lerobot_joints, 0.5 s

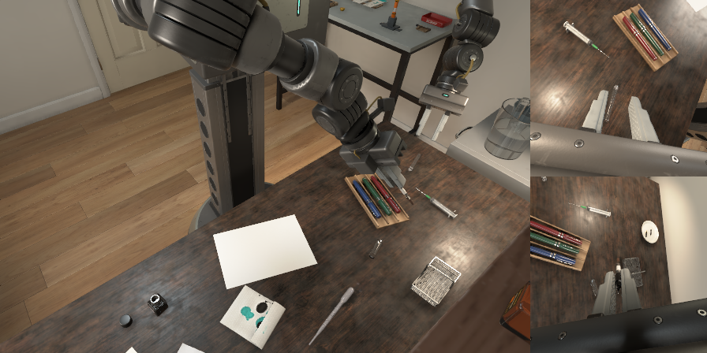R joints 105 7 -125 110 -26 -26 -109, 535 48 193, 42 49 -76, 79 22 58, 9. L joints 87 77 -120 120 -28 2 -116, 403 338 102, 24 -56 -80, -88 -47 6, 31. Torso joints 734. Base. Camera 823 -438 707, -60 37 -71, 53 85 0
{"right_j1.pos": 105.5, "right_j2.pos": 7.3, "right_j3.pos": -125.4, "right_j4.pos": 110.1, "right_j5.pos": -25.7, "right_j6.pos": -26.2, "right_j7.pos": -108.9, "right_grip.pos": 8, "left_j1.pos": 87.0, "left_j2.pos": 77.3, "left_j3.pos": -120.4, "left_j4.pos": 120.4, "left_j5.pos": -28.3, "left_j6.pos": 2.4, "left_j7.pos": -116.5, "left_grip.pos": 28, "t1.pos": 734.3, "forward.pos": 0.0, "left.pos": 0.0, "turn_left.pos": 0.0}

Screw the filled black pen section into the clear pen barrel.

{"right_j1.pos": 104.5, "right_j2.pos": 6.1, "right_j3.pos": -126.8, "right_j4.pos": 103.8, "right_j5.pos": -23.9, "right_j6.pos": -21.7, "right_j7.pos": -139.5, "right_grip.pos": 0, "left_j1.pos": 81.3, "left_j2.pos": 74.3, "left_j3.pos": -122.7, "left_j4.pos": 116.3, "left_j5.pos": -21.7, "left_j6.pos": 1.5, "left_j7.pos": -125.5, "left_grip.pos": 28, "t1.pos": 734.1, "forward.pos": 0.0, "left.pos": 0.0, "turn_left.pos": 0.0}
